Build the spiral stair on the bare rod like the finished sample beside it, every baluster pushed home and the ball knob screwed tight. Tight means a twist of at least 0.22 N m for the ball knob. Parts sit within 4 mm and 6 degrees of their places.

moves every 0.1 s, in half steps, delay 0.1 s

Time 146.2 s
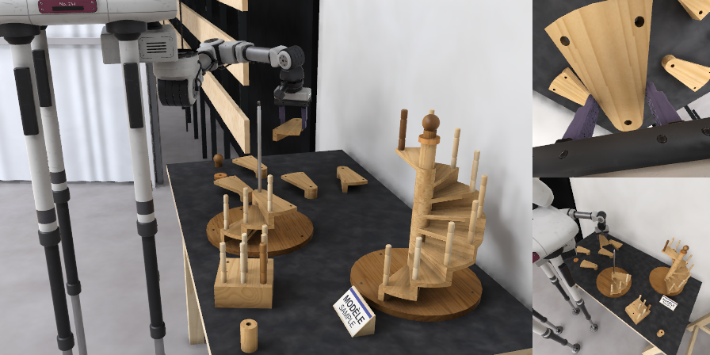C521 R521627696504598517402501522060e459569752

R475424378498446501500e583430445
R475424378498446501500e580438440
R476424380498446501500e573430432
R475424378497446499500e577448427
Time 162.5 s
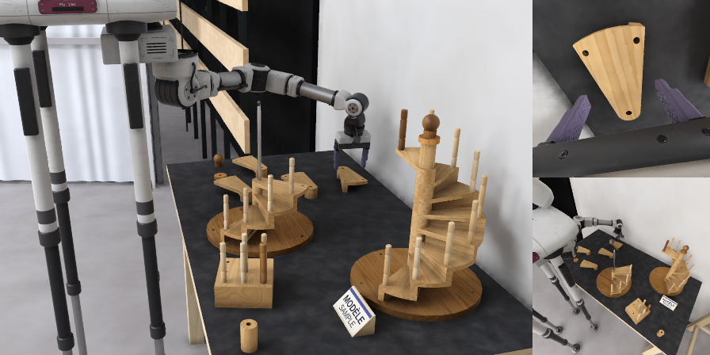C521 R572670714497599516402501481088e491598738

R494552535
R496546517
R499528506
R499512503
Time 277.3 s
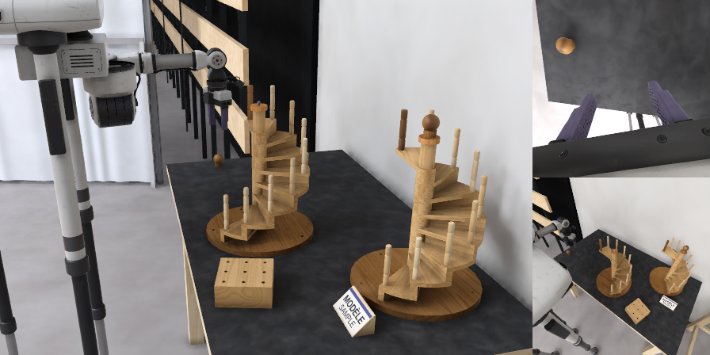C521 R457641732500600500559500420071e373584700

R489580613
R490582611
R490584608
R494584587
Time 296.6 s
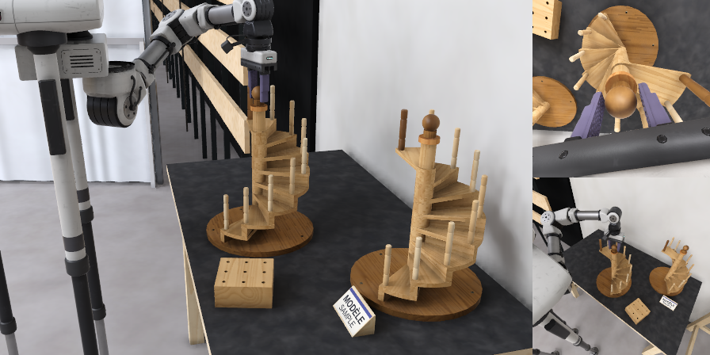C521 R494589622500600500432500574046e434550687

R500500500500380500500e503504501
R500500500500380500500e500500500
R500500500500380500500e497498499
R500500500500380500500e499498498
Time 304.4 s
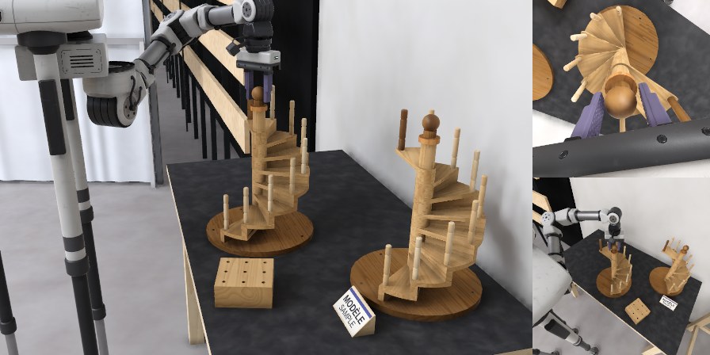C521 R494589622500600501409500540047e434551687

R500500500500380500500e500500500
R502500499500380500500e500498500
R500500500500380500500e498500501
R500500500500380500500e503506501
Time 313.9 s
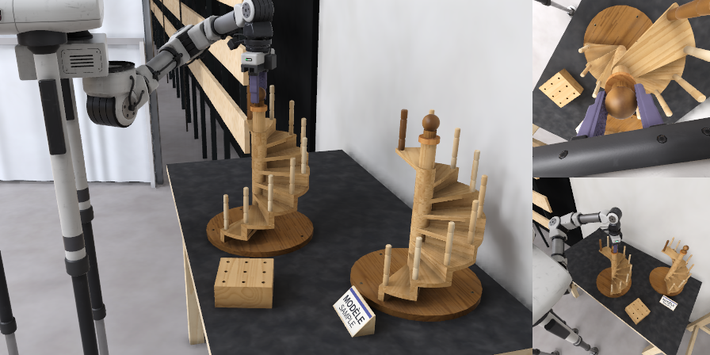C521 R494589622501600500556499583036e440561689

R499502498500530500500
hold
hold
R499502498500502500528
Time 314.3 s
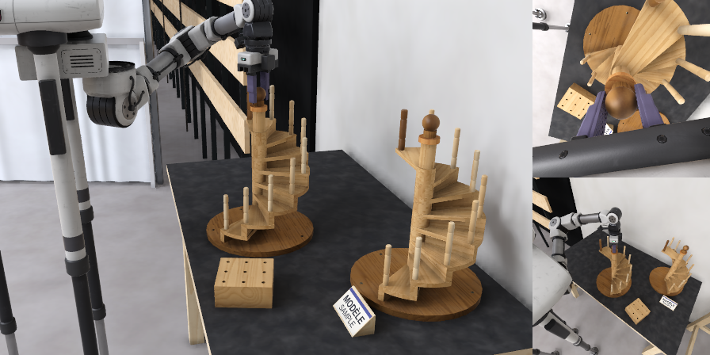C521 R494589622501600501565499576036e441562689

hold
hold
hold
hold
hold
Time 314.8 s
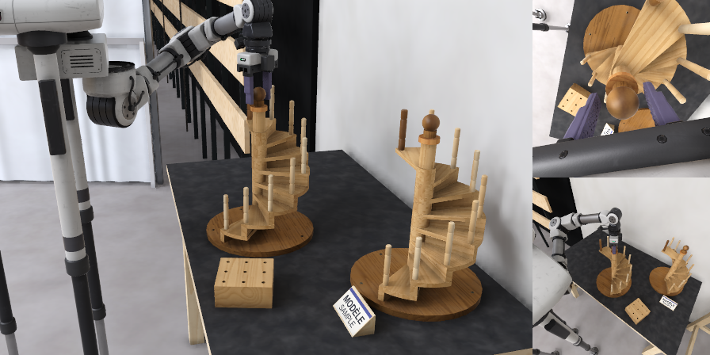C521 R494590622501600501566499575064e441562689

R501494502
R500464500
R494432499501498502500
R463426490501484502500
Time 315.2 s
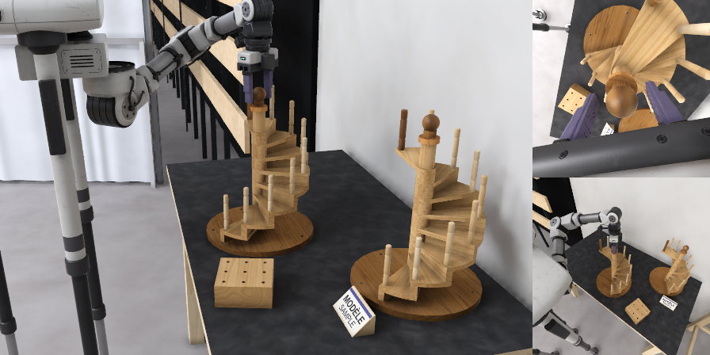C521 R494585622501600500566499575064e441559687

R429442481500468500500e455448500
R397472475500452500500e429452512
R379496473500444500500e415458516
R372512470498442501500e408464516
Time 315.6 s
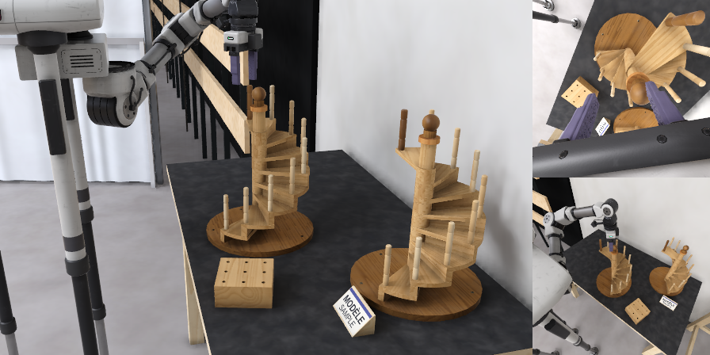C521 R479576618501600501546499589064e429550688

R376514472498444501500e407464509
R395510476498452501500
R420508482499462503500
R455506488499478503500
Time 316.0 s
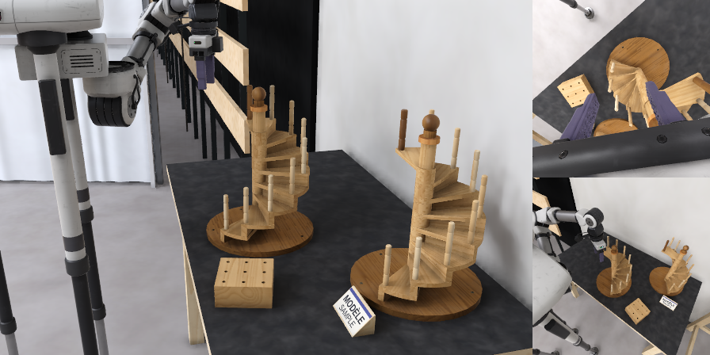C521 R456578613501600501512499599064e414544690

hold
hold
hold
hold
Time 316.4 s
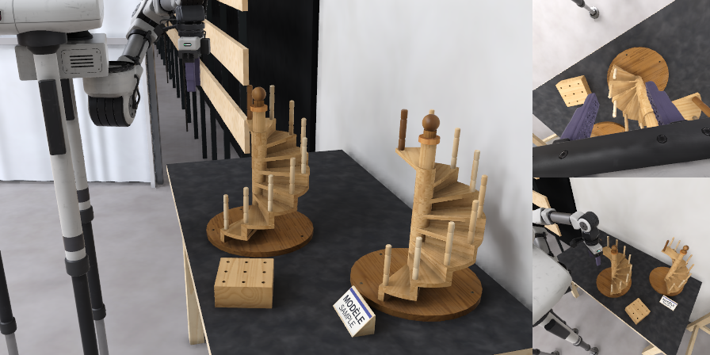C521 R453579612500600501506499600064e412543690

hold
hold
hold
hold
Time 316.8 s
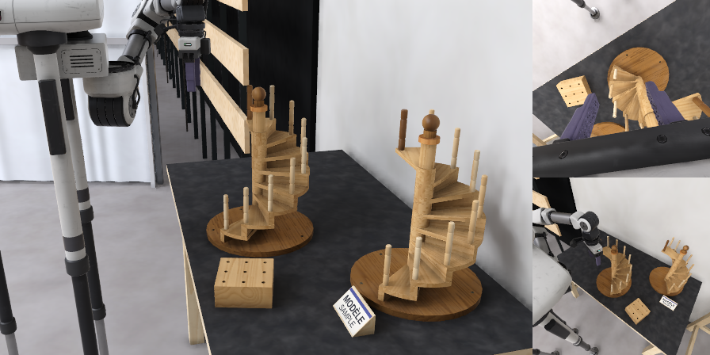C521 R453579612500600501506499600064e412543690

hold
hold
hold
hold
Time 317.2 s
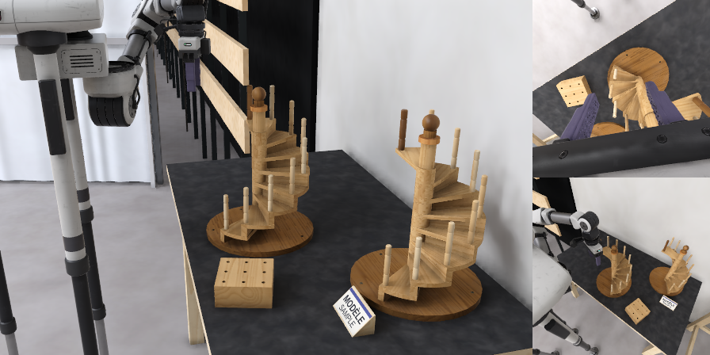C521 R453579612500600501506499600064e412543690

done
